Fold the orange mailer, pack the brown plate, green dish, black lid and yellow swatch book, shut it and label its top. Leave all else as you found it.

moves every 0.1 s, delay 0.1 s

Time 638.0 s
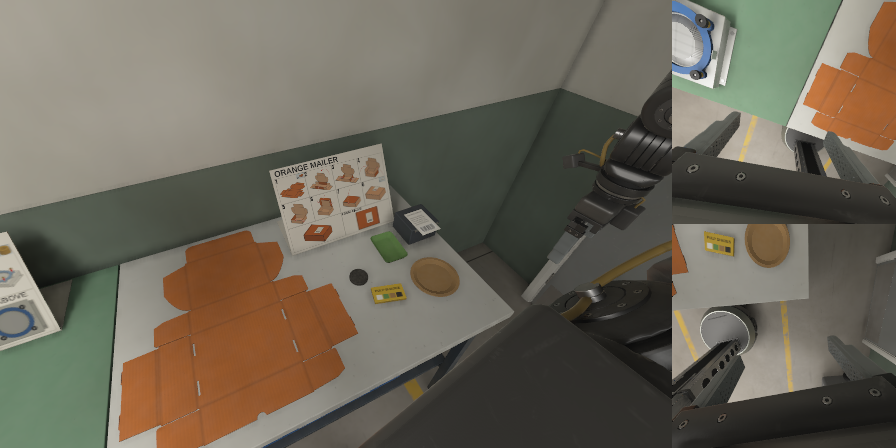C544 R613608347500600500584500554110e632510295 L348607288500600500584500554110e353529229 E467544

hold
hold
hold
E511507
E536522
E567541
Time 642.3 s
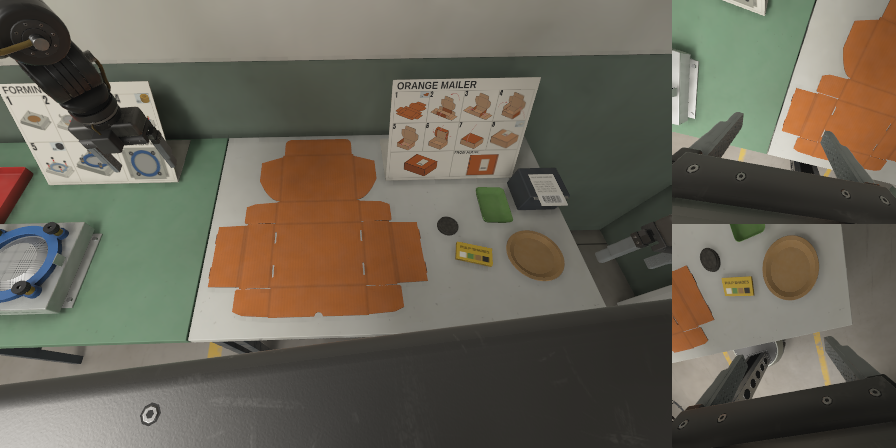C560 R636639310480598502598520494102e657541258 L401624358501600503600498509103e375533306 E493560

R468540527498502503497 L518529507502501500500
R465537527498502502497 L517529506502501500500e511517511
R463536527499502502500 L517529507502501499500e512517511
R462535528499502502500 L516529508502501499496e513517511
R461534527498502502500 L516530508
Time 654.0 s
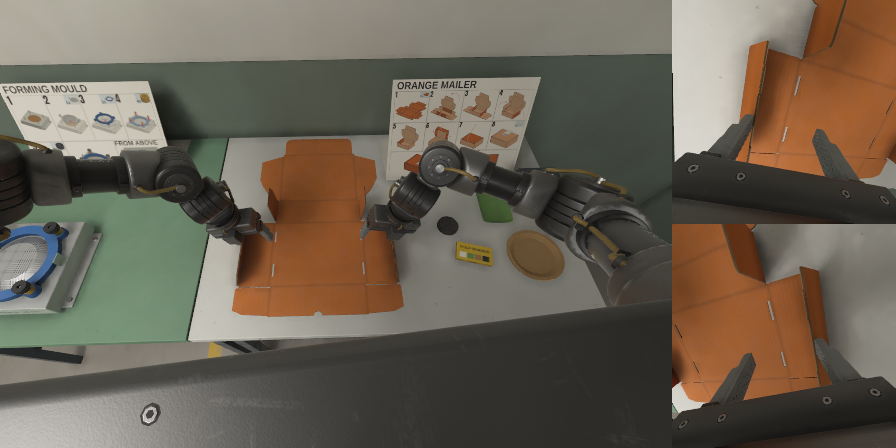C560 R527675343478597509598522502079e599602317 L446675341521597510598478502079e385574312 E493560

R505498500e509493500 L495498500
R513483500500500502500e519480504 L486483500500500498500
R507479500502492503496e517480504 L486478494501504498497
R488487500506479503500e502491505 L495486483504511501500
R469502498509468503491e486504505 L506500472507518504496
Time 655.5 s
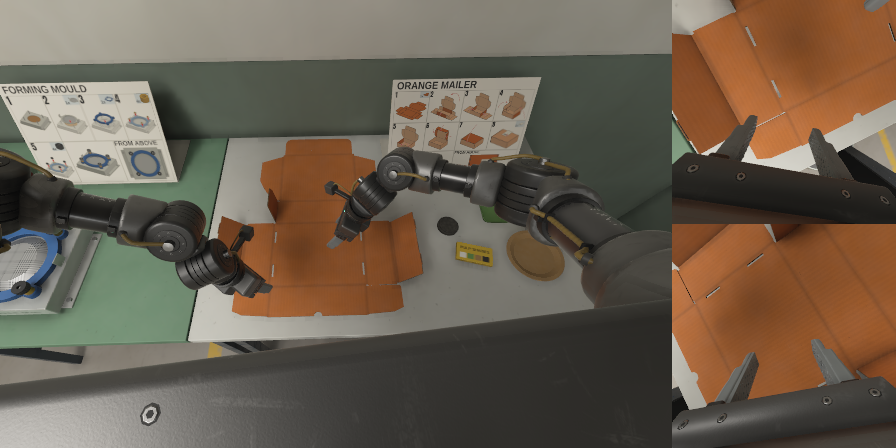C560 R496684349459591501518507598071e576600325 L453676311516596522575502434069e388579310 E493560

R482519513 L519508474508521505500e517527497
R486519512 L520508475508521505500e519528496
R491519510 L520507475508520505500
R494517508500500500500 L520507476508520506497
R498515505 L521508475508520506500e526527497
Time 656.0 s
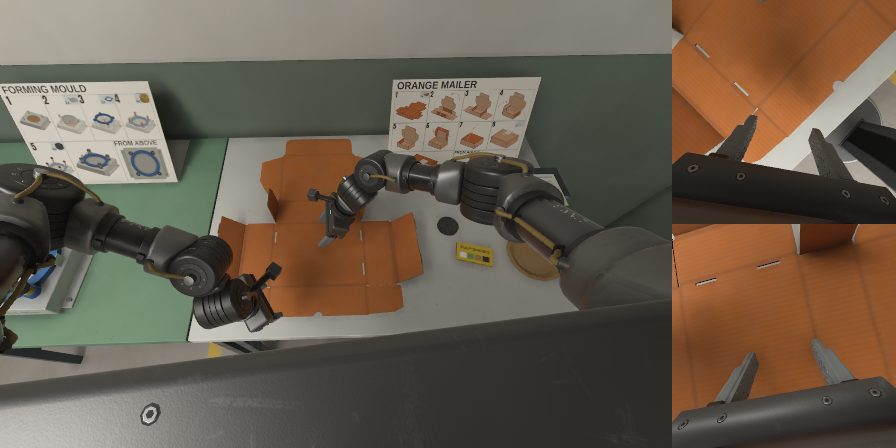C560 R488693355457591499498500600071e563602326 L462680299517594529547518414069e398591310 E493560

R500510497 L521507476508520506500e524530492
R501506487 L520507475508520506500e525529493
R501506477 L520508477508520505500e530520498
R501506472 L519510480507520505500e533512503
R502507472e513507494 L517511485506516505500e532508505
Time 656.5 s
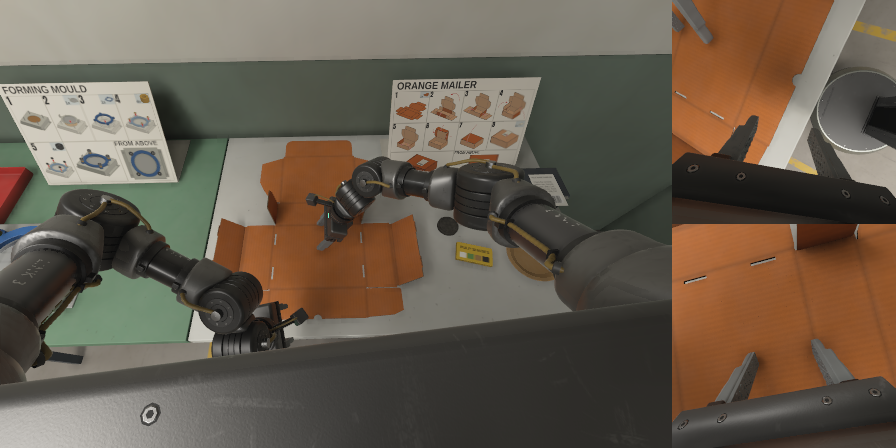C560 R487695350457590499498500600070e565604324 L473684287519591536510535407066e412602308 E493560

R502507472 L517514489503509503500e529507502
R502507473 L515517493e527504503
R502507472 L514520497e525502504
R502507477 L510516500e518500503
R502507485 Le508500501
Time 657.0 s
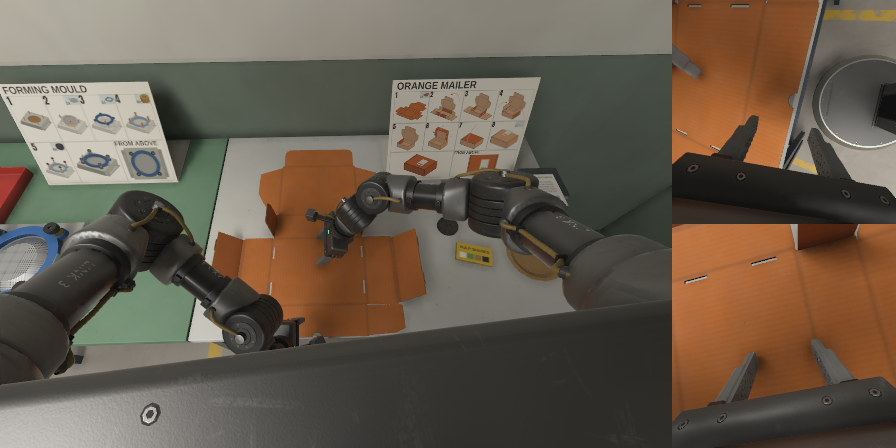C560 R488695339457590500499500600070e571607322 L480692283520591537502538407066e424604310 E493560

L502502500
hold
hold
hold
hold
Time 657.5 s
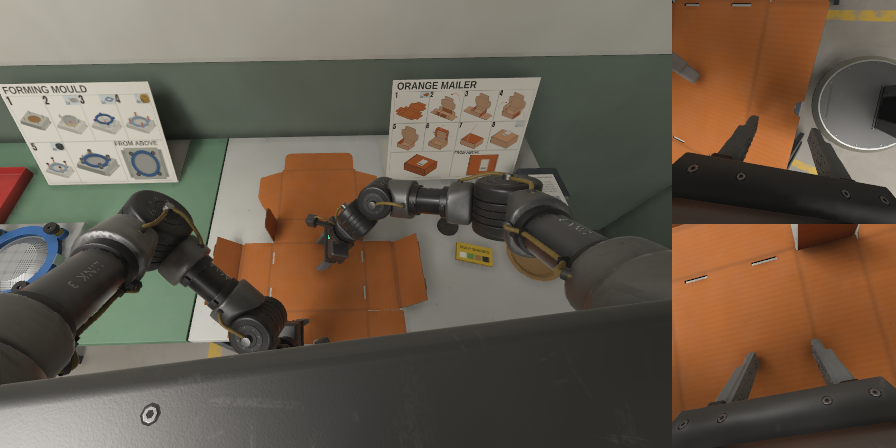C560 R488696339457590500498500600070e571607322 L480693283520591537502537407066e425604309 E493560

L499500501
hold
hold
L500500501
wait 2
L499505501e503497503
L498509503500501500500e506494505
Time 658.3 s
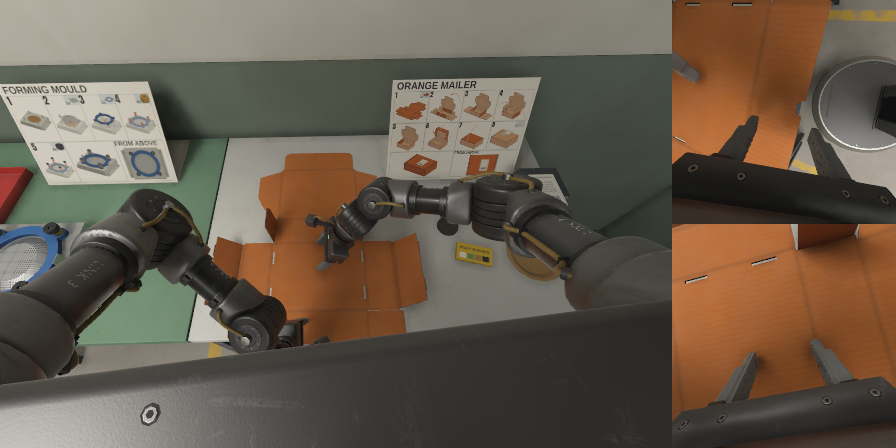C560 R488696339457590500498500600070e571607322 L480693284520591537502537407066e425603310 E493560

L498512505e506495505
L499511506e501497503
L500506512e492498501
L500499516500500500494e483498499
L501489514501500500500e476501496
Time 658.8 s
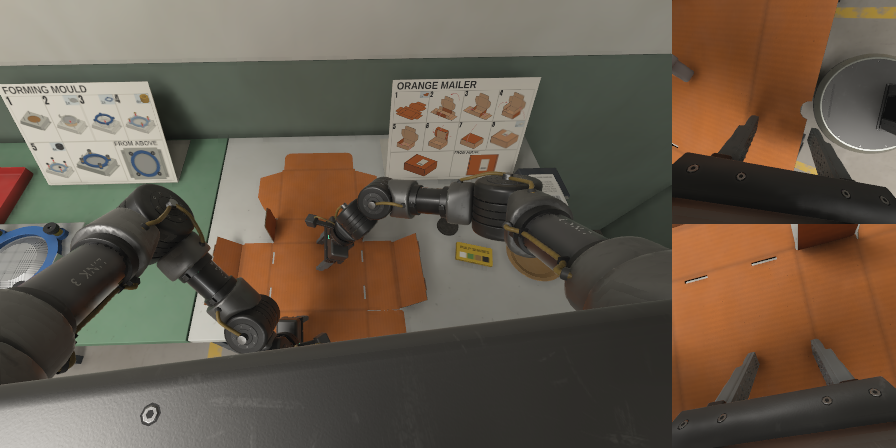C560 R488696339457590500499500600070e571607322 L480697288520591537501537407065e424602311 E493560

L500481508502500500487e470506491
L501471511
L501466517502499499491
L500465524500500499500e476511484
L499469532500499499492e489500496
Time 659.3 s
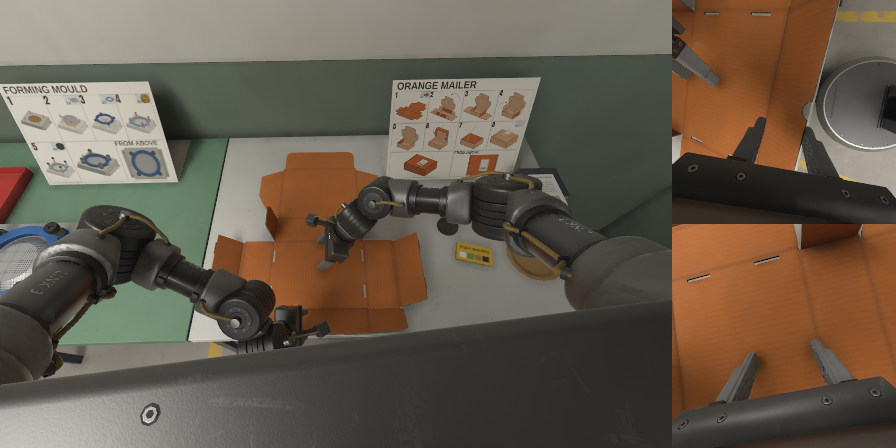C560 R488695339457590499498500600069e572607322 L479684292521591536500537407047e409607304 E493560

R501508496 L499477538501499500500e494489507
L499486541502499500494
L499497542503500500500
L499507540503500500497
L498519535505500500500
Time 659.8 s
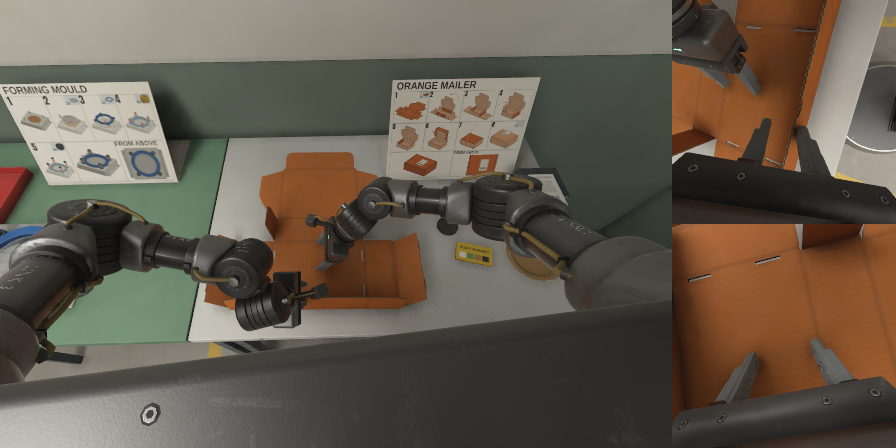C560 R488696339457590499498500600070e572607322 L479680311521590538501539408032e404601306 E493560

L498527529506500500500e494500498
L498529519505500500500e500502499
L499524511
L499520506
hold
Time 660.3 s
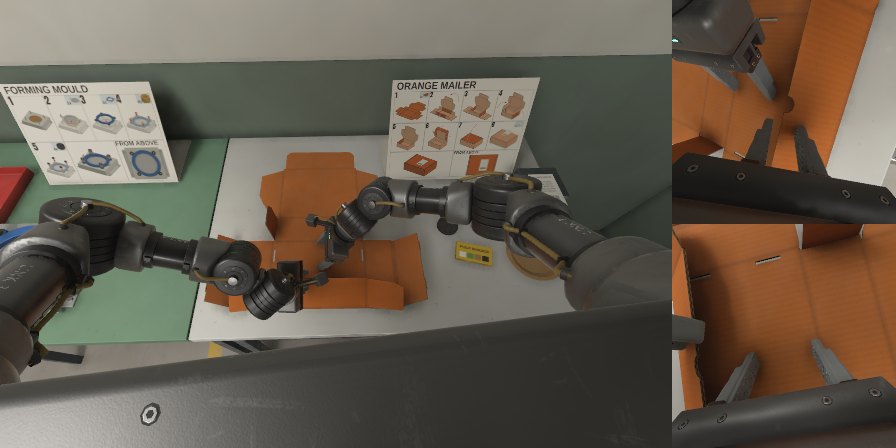C560 R488696340457590500499499600069e571607323 L479687318521588543501544410030e402601307 E493560

L499516504
hold
hold
hold
hold
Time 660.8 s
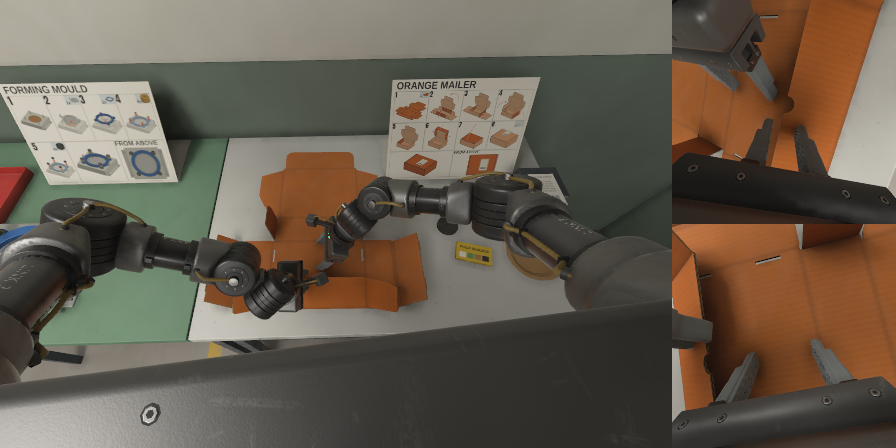C560 R488695339457590500498500600069e571607322 L479688318521588543501544410030e402601306 E493560

L500491489498500501500
L500471476497500500500e500500499
L501459466496500500497e512495508
L501461464495500500486e530492516
L495475461494500500500e534490518
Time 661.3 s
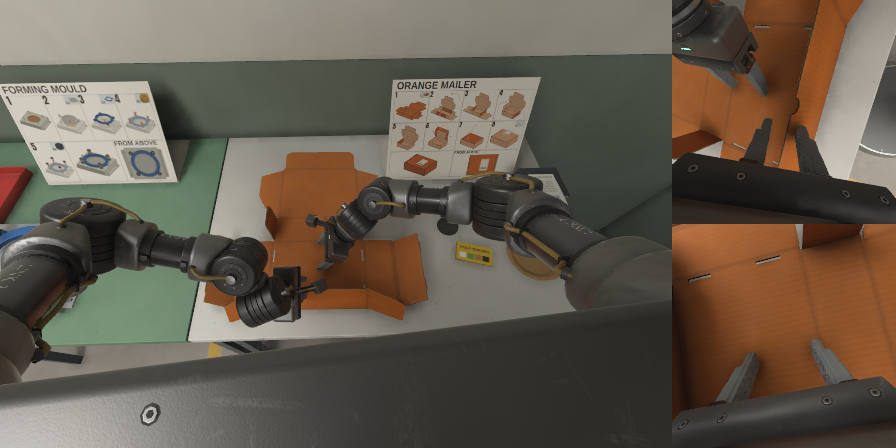C560 R488696339457590500498500600069e572607322 L479676307521590539501539408022e407600308 E493560

L485492455493500500487e525487517
L472509453491500500500e492494500
L462518455489500500492
L457522467489500499500
L458522483490500497500
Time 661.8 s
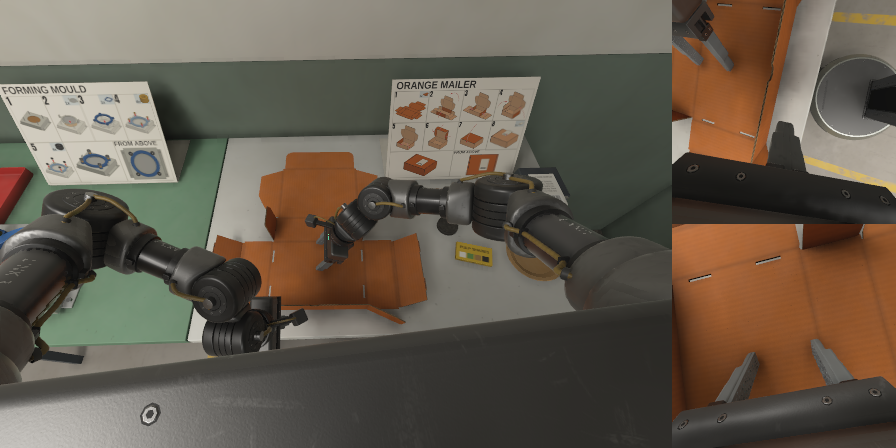C560 R488695338457590499498500600069e572607322 L464679285521595524501524403000e395601303 E493560

L460519497492501496500
L464515504495501496500
L466511505497501497500
L468508506e468485474
L470505507e475485481
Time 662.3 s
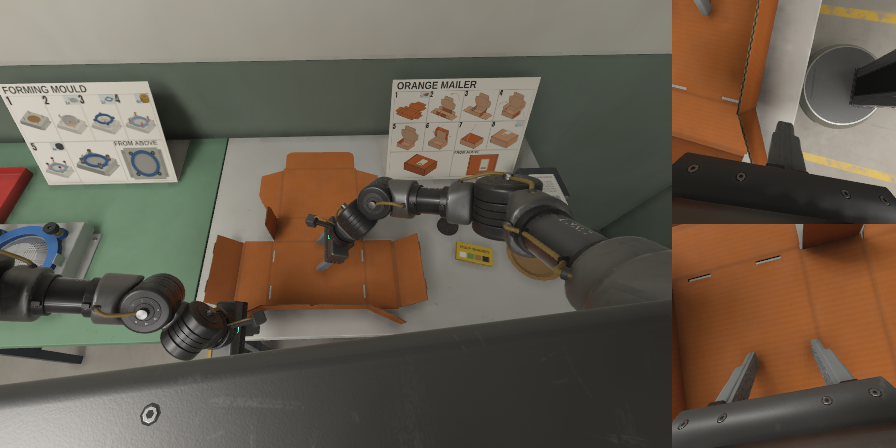C560 R488695339457590499498500600069e571607322 L448685287525595517501517401000e368597282 E493560

L479503506e484489488
L490502504e492496493
Le498499498
hold
hold
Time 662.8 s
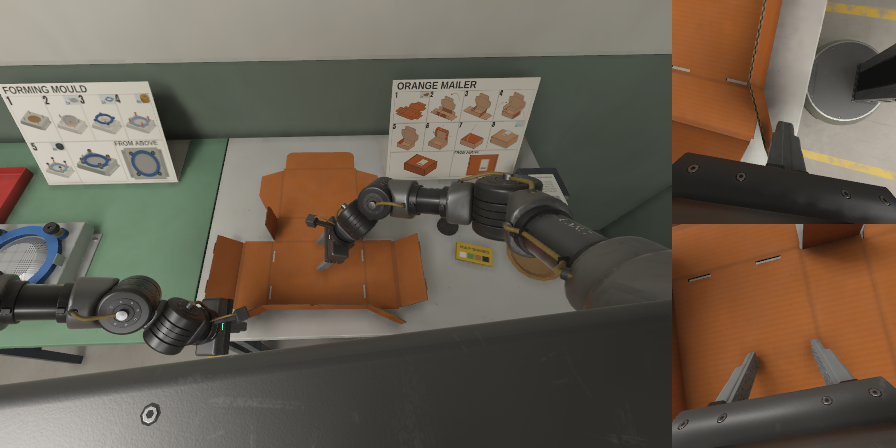C560 R488696339457590499498500600069e571607322 L443686288526595517501517402000e364594279 E493560

hold
hold
hold
L500501500
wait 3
L494498515499500500500
L490496528498501500520
L491495532
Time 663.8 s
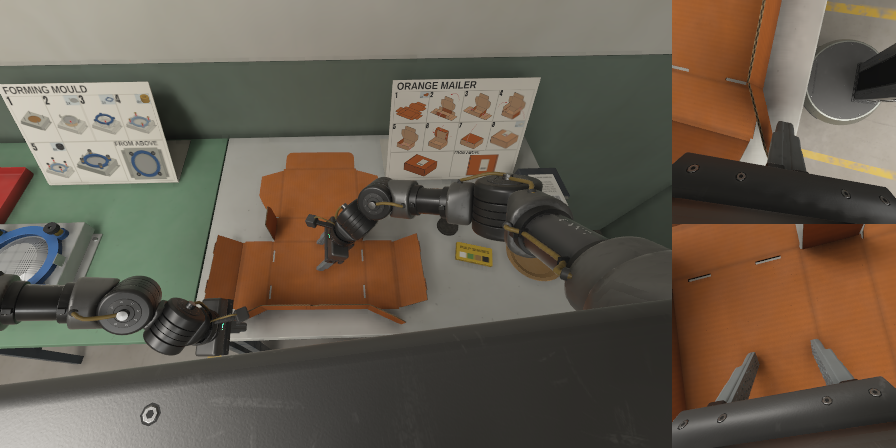C560 R488696339457590500498500600069e571607322 L441686293526595516501516401000e364592281 E493560

L498497524499501500540
L505497518500500500540
L512498515500500500540e513499518
L522498514500500500533e520502524
L531498513500500500518
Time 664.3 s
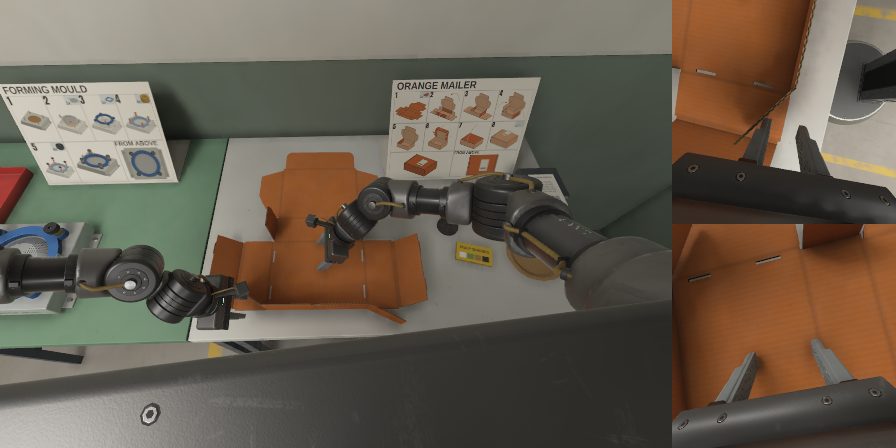C560 R488695339457590500498500600069e572607322 L445684302526595515500515401055e369590289 E493560

L538498510
L540500504500500500482
L539501497
L535502493500500500474
L529501493
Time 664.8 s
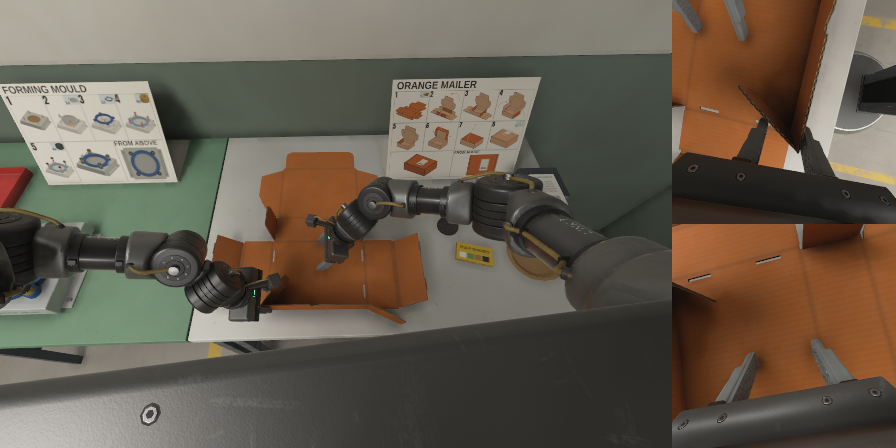C560 R488695338457590499498500600069e572607322 L461684303526595515500516401034e384596299 E493560

L524500495e524506512
L515496497
L506490498
L500478496
L500470495500500500511
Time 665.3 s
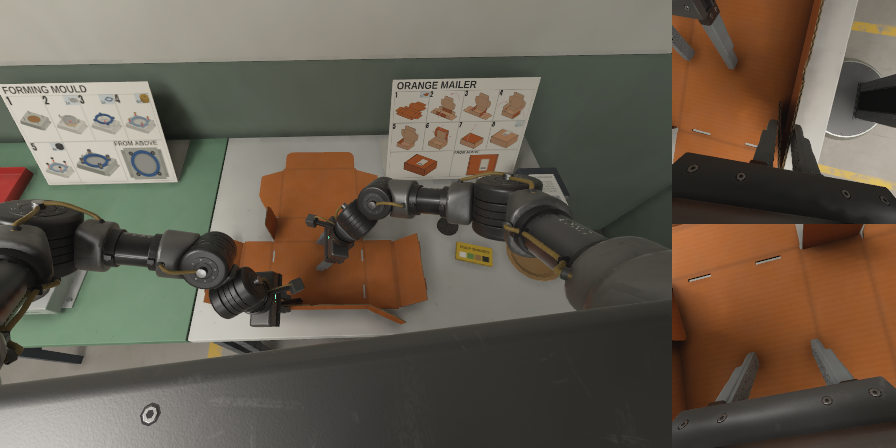C560 R487695338457590499498500600069e571607322 L469682300526595515500516401019e391595304 E493560

L502478493
L505496493500500500509
L504516497
L501528502499500500490
L499528505
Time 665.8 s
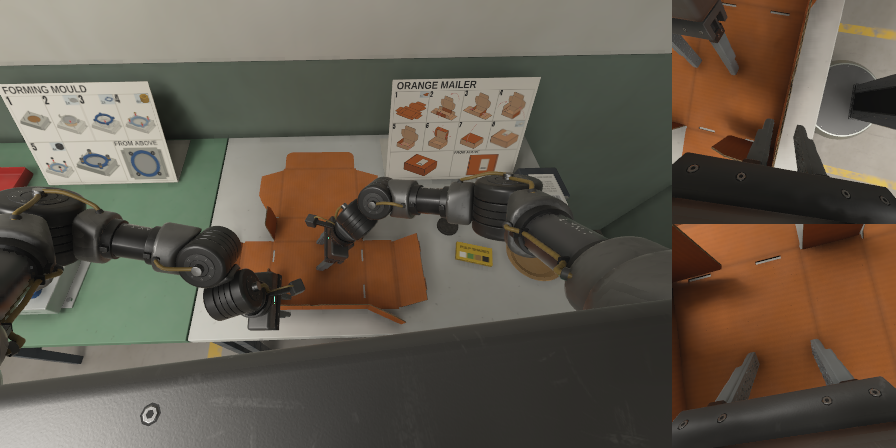C560 R487695338457590499498500600069e571607322 L470678298526595515500516401021e392597304 E493560

L499520504500500500494
hold
L500502500
L500499500
hold
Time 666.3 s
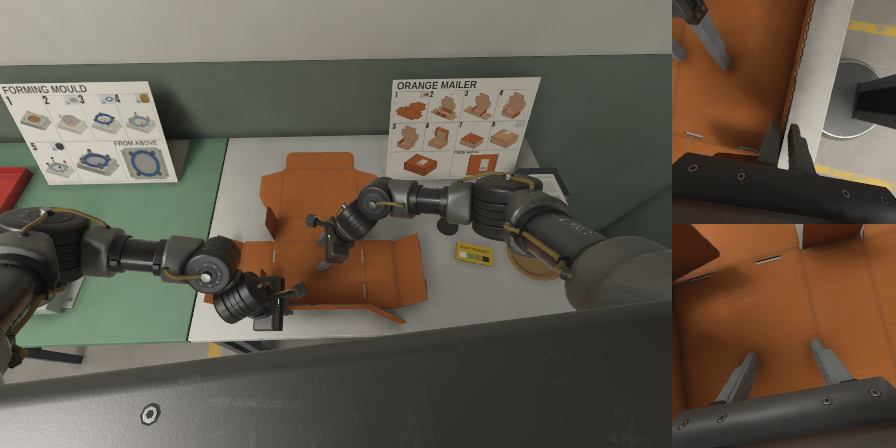C560 R488695339457590499498500600069e571607322 L470685299526595515500516401012e392600301 E493560

hold
L500500501500500500488
hold
L500499500
L500500499e500498502
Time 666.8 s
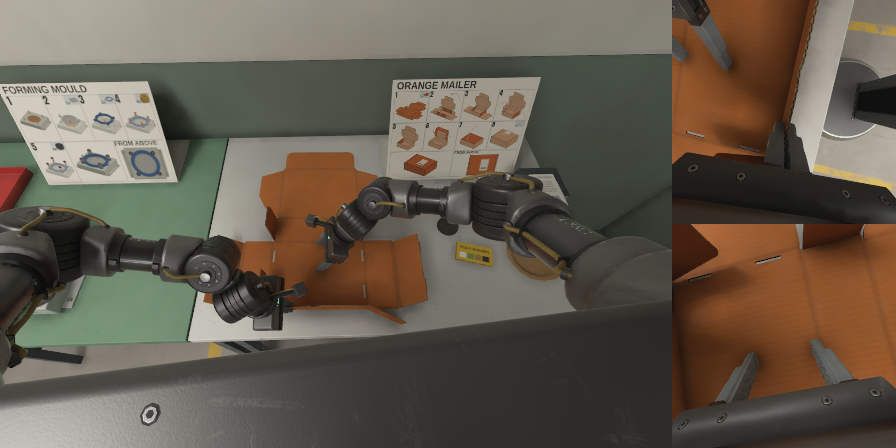C560 R488695338457590499498500600069e572607322 L470685299526595515500516401003e392599301 E493560

hold
hold
hold
R506487494500500499500
R511468489500501499494
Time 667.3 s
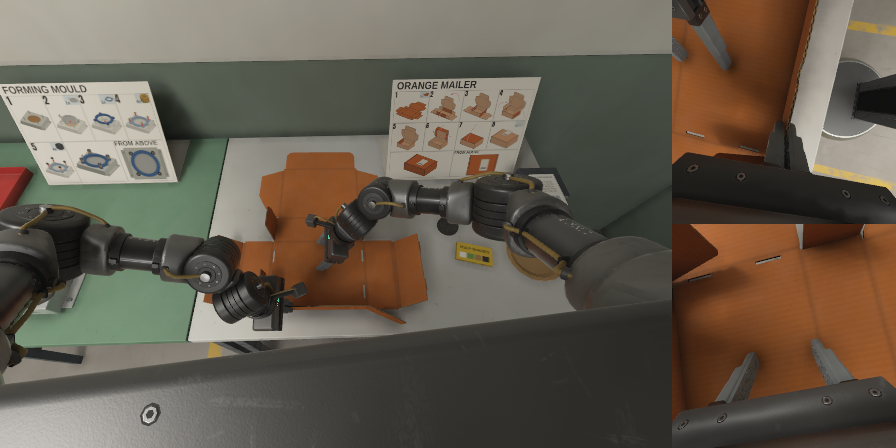C560 R489693336458591499499501600071e573607321 L471684298526595515500516401003e392599302 E493560

R518452487501501499500
R525452483502501498479
R532458480503501497500
R537465478503500497485e536480502 L500500501
R540473472503500496500 L500500505
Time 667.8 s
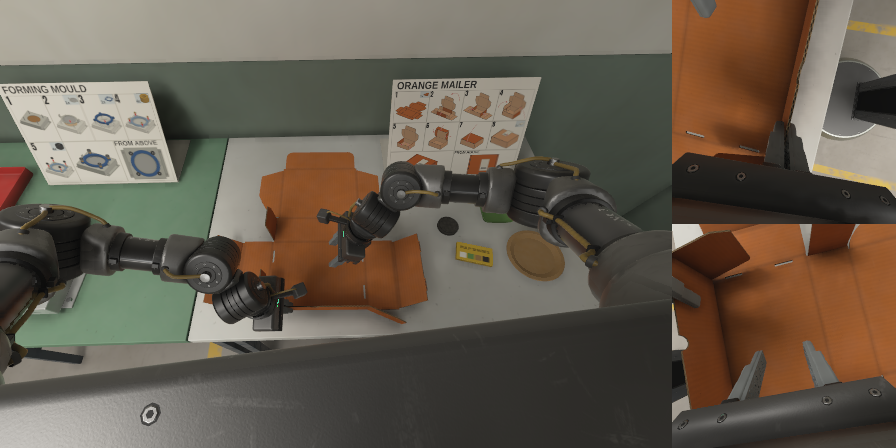C560 R501674329460592503500497600036e589598324 L470685299526595515500516401003e392599302 E493560

R541480467503500496488 L500500511
R537489460503500496500 L500500514
R535497455503500496488 L500500515
R532502452503500496500 L500500515
R531505453504500496488 L500500515
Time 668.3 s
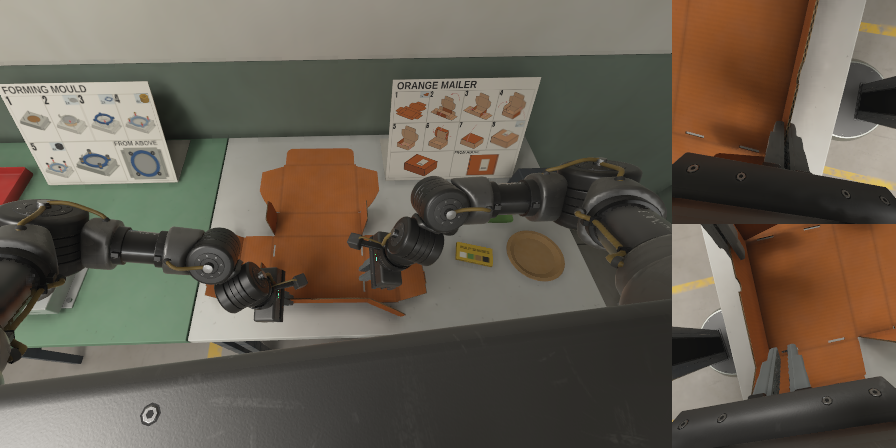C560 R518669310466594508500491600012e602597318 L470685305525596515500515401003e392597303 E493560

R529509455504500495500 L499500514
R527516461504501495500 L499500513
R518527480503501496500 L500500509
R510537501503500496500e516518472 L500500505
R507535515e516511478
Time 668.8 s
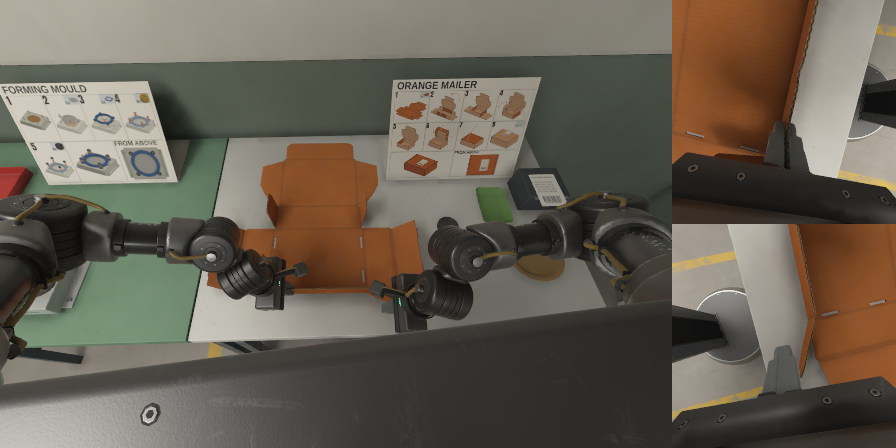C560 R529681297474595514500485599000e609606307 L470685310525596515500516401003e393596304 E493560

R507526517
R506514512
hold
hold
hold
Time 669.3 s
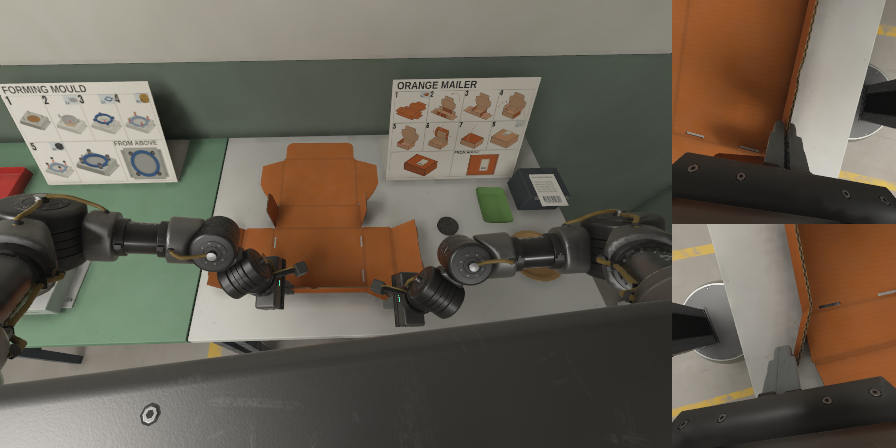C560 R531686301474595515499485599000e612607303 L470684310526595515500516401003e393596304 E493560

hold
hold
L500500499
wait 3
R505498513
R508496526500500500523
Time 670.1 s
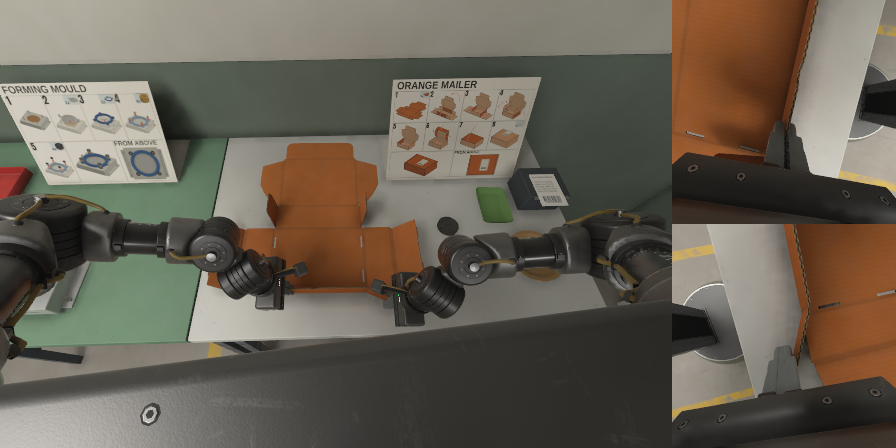C560 R531686302474595515499485599000e613606303 L470684310525595515500516401003e393596304 E493560

R506496528
R500497520500500500540
R492497515500500500529
R485497514500500500531
R476498512
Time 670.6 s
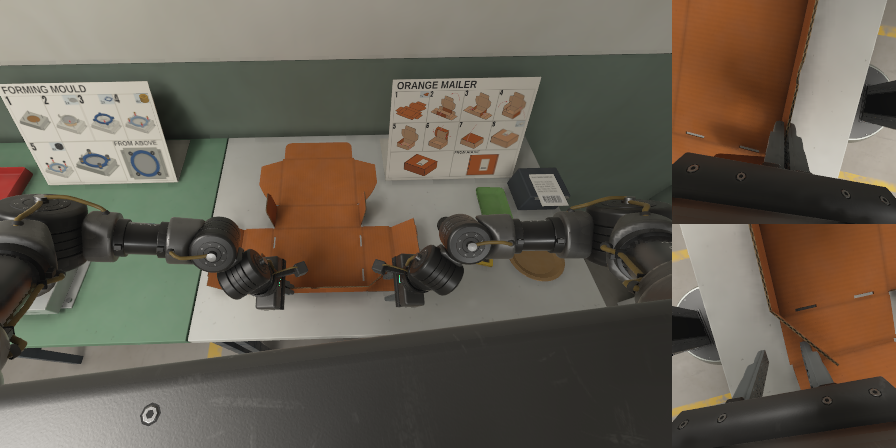C560 R529684313474595515499485599060e611603308 L470684310525595516501516401003e393596304 E493560

R468498510
R463499505
R461499501500500500480e458508516
R463500496e460507513
R466501493501500500460
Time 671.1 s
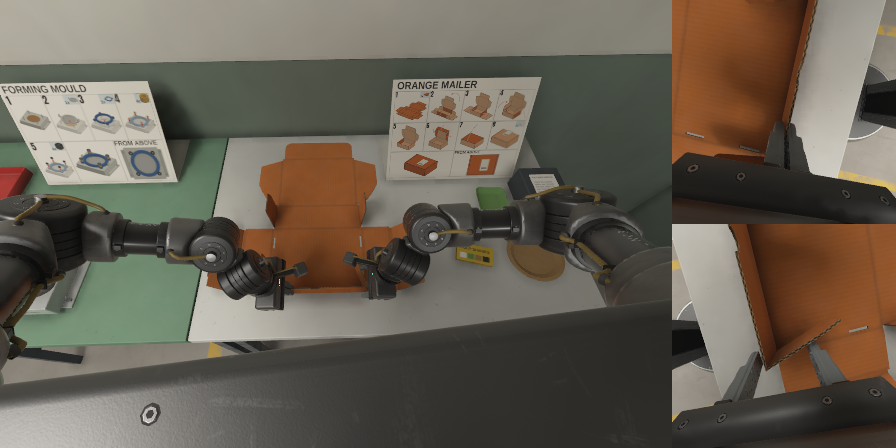C560 R513684314474595515500485599053e594607315 L470685310525596515501516401003e393596304 E493560

R471501492501500500466
R477500493500500500500
R486495495
R495488497500500500510
R503472498e494484515
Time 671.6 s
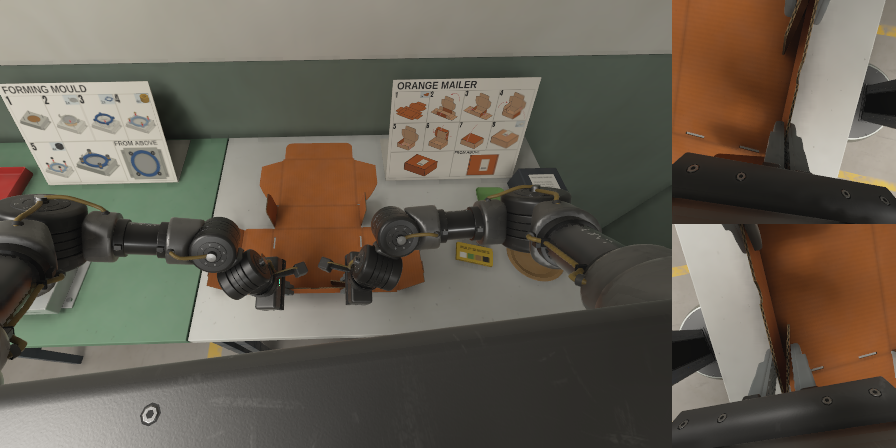C560 R504682312474595515500484599019e583609317 L471685310525596515500516401003e393596304 E493560

R508458500501502501513e492465529
R518457510503512502500e497452535
R528467521505525503503e502448532
R536476531506534504500e504449526
R538481538506536505500e505450522
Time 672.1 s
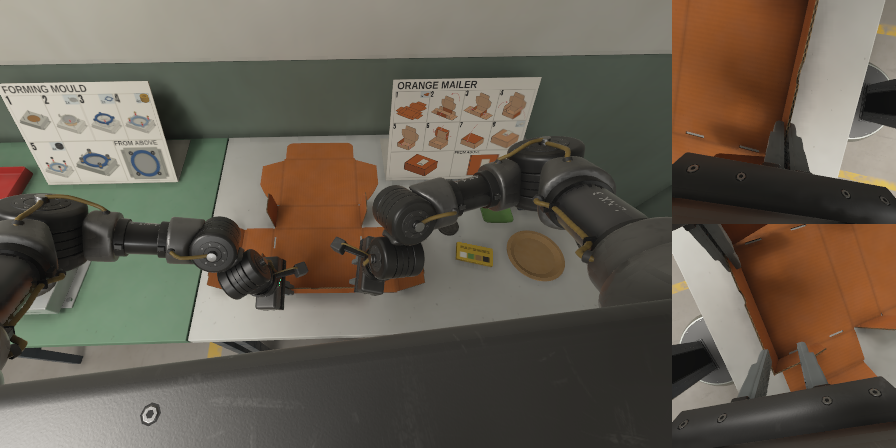C560 R514666318476593528527479594035e583589331 L470685310525596515500516401003e393596304 E493560

R530488544500536505500e514462513
R518494549492535506503e522472505
R506500552487534507500
R500502554486533508500
R497503554485533508500
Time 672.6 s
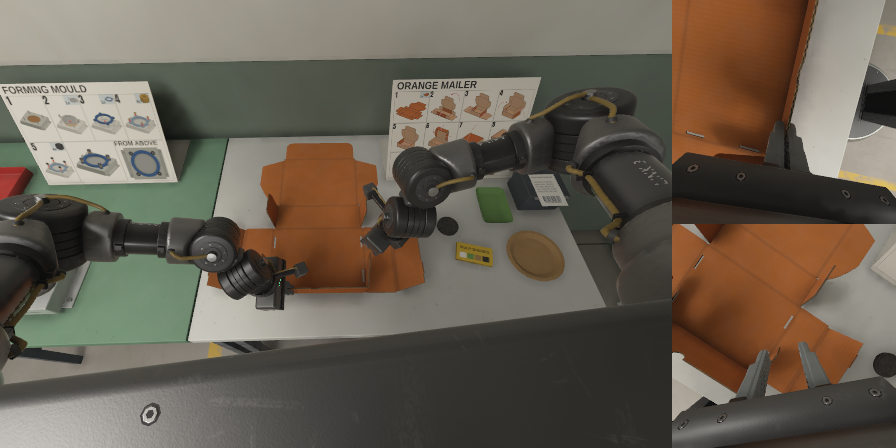C560 R522663341484595529576493564038e590576334 L470685310525596515500516401003e393596304 E493560

R497503554485533508500
R496504553486533508500
R496506552487532506500e481500505
R496512551489529501500e463500509
R497515548491525495500
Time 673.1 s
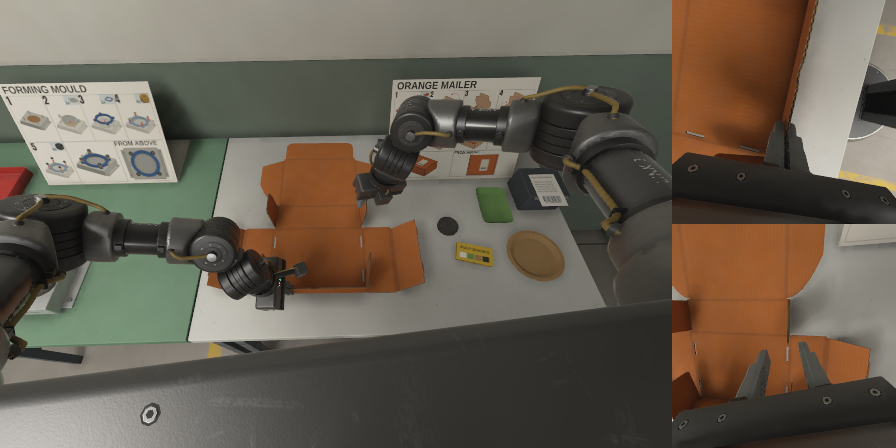C560 R520666367486598514598512515038e582576336 L470685310525596515500516401003e393596304 E493560

R498512531495516494500
R499504514
hold
L502499499
hold
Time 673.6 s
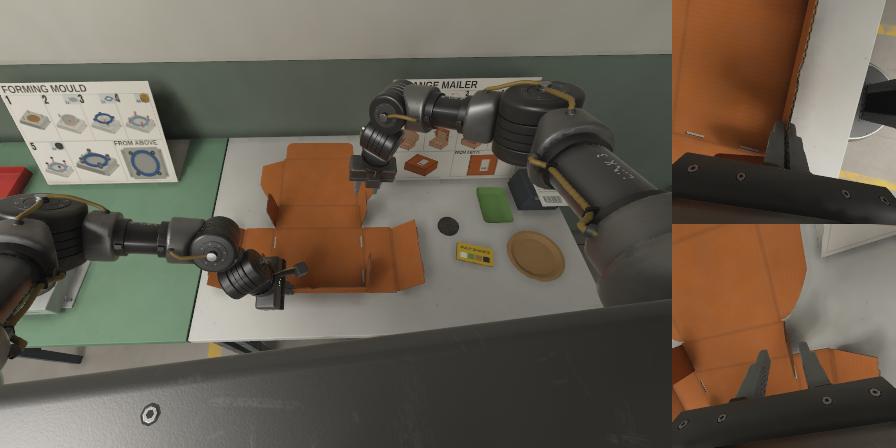C560 R520669375493599511600507500038e572576338 L470684310525596515500516401003e393596304 E493560

hold
hold
R499501500
hold
R500500500
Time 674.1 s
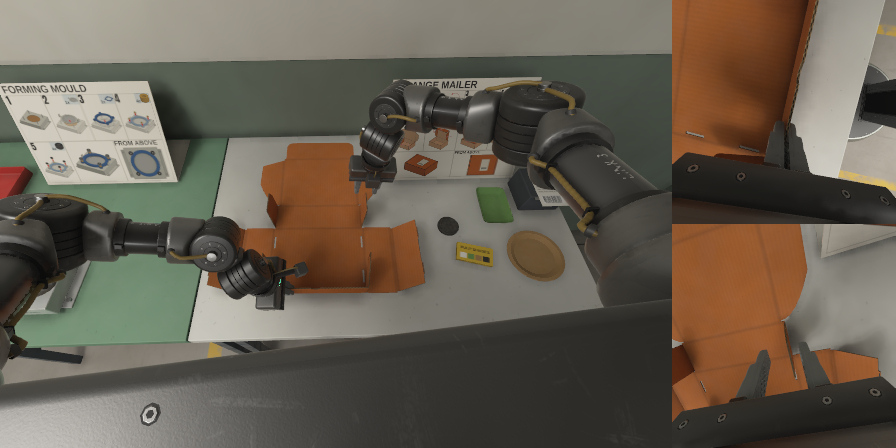C560 R520669375493599511600507500038e572576337 L471684310525596515500516401003e393596304 E493560

hold
hold
hold
R500510500499500500496 L500500500500500499506
R501520500
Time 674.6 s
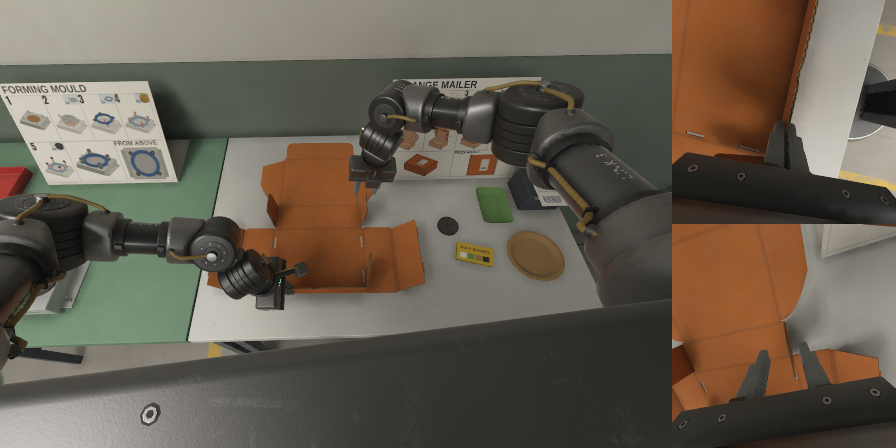C560 R520671376493599510600507500038e571577337 L470684310526595515500516401003e393596304 E493560

R501528500
R500526500
R500517500501500500496
hold
R501500500501500500496
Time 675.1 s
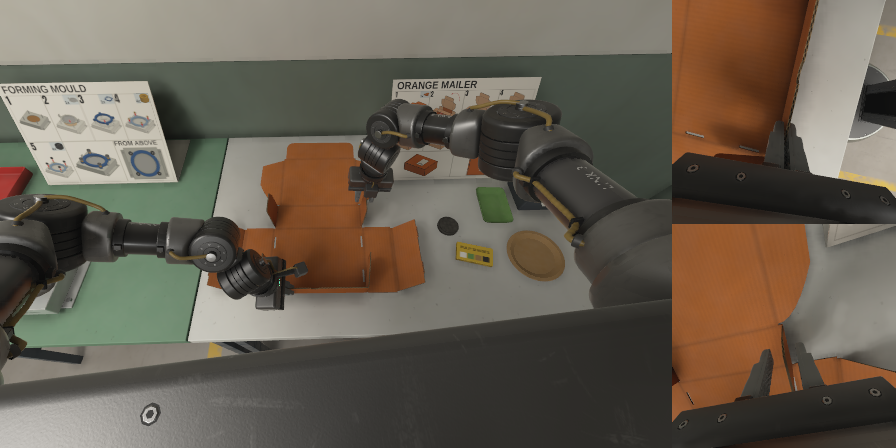C560 R520680375493599511600507500026e568583335 L470685310526595515500516401003e393596304 E493560

hold
R500500500500500500496
hold
R500500500500500500496
hold
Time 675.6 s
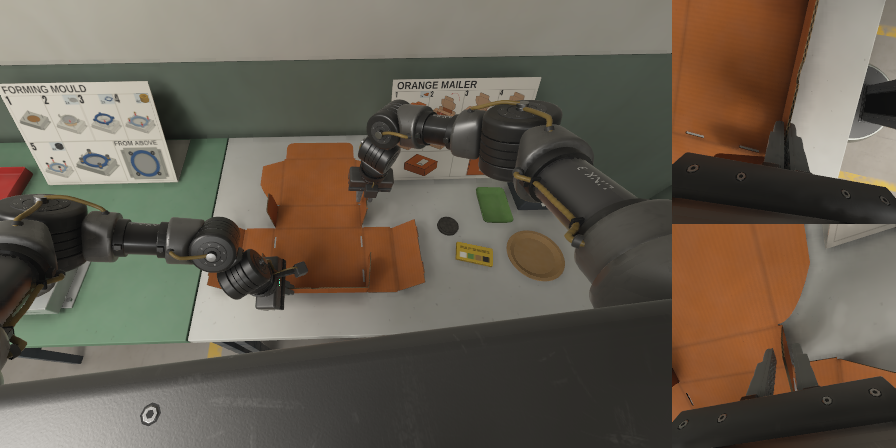C560 R520680376493599511600507500018e568583335 L470685310526595515500516401003e393596304 E493560

R500500500500500500496
hold
R500500499500500500496
hold
R500499500500500500497
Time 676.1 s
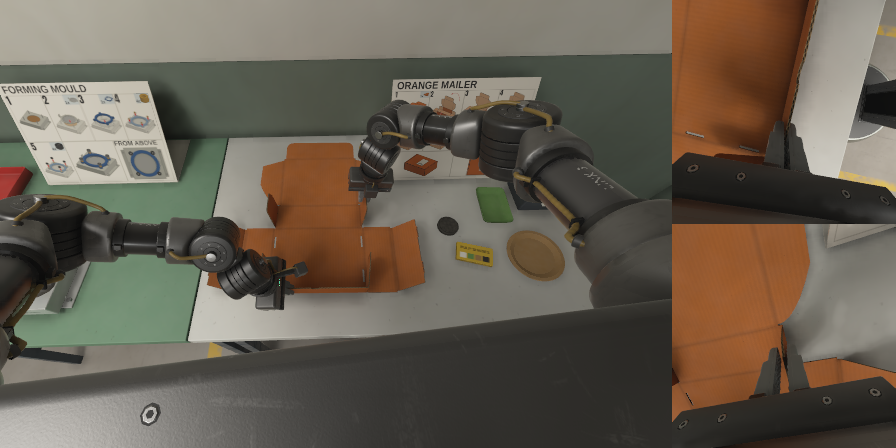C560 R520680375493599511600507500010e569583335 L470685310526595515500516401003e393596304 E493560

hold
R500500500500500500497
hold
hold
hold
R499499500e501507497
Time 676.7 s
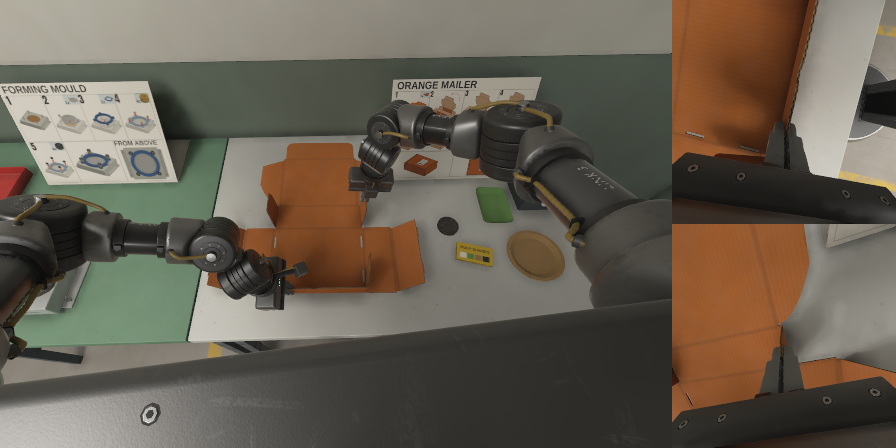C560 R520680375493599511600507500002e568583335 L470685310526595515500516401003e393596304 E493560

R499499500500500500506e502515493
Re503521490
Re503522489
Re502523489
Re500522489
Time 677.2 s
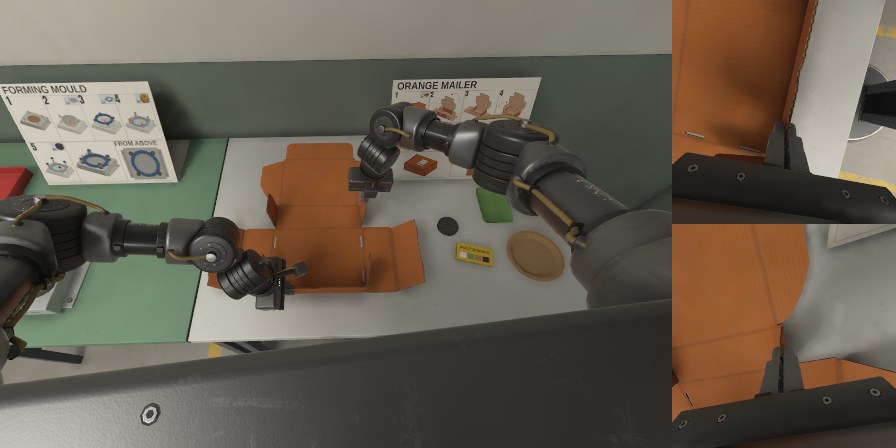C560 R520679376493599511600507501002e569592331 L470685310526595515501516401003e393596304 E493560

Re498521488
Re497520487
Re496520487
Re495520487
Re494520487
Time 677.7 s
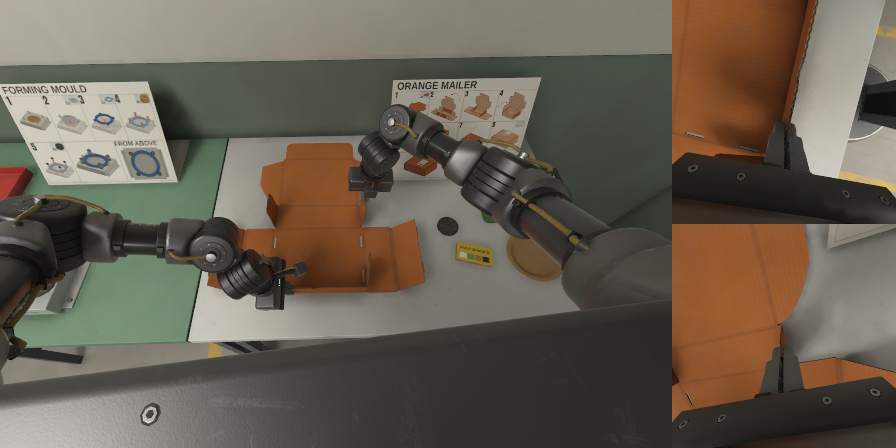C560 R520680376493599511600507501002e568602325 L471685310526595515500516401003e393596304 E493560

Re492519487
Re492518486
Re490517486
Re490517486
Re488518485
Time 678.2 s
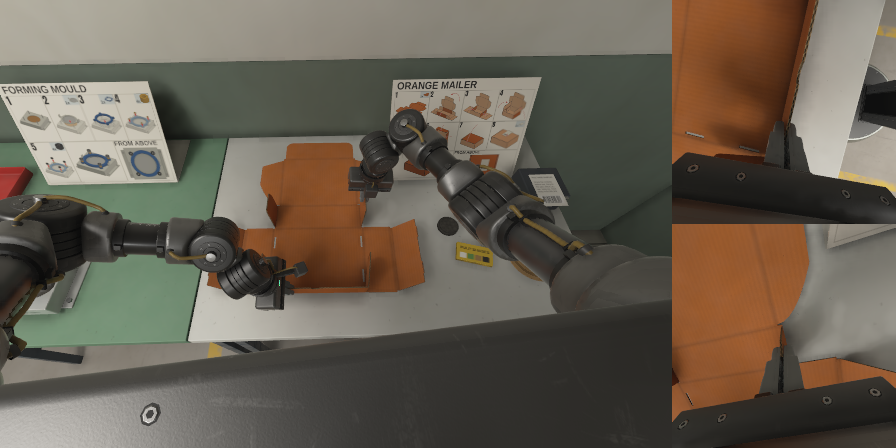C560 R520680376493599511600507501002e563611319 L470685310526595515500515401003e393596304 E493560

Re488517484
Re487516484
Re487515483
Re486515482
R500500498501500500500e488516480
